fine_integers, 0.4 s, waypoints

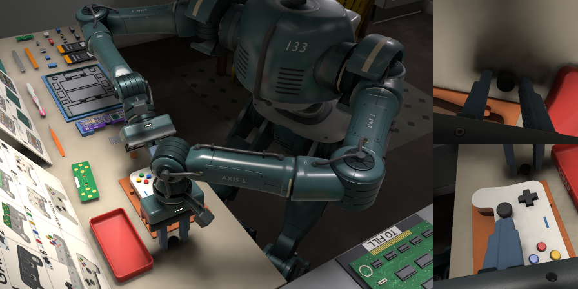R 413 -56 60, 28 76 -59, 94 -35 0, 0. L 506 58 20, 0 0 -100, 94 -34 0, 33. Base. Camera 907 441 725, -62 -45 -64, -62 78 5
41321,-5568,6028,-19788,-13778,-10123,0,50592,5760,2009,-25736,-17985,-45,3342,0,0,0

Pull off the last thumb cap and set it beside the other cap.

41333,-5573,5151,-19789,-13778,-10124,17,49785,4915,7164,-25734,-17991,-43,3342,-10,-7,0
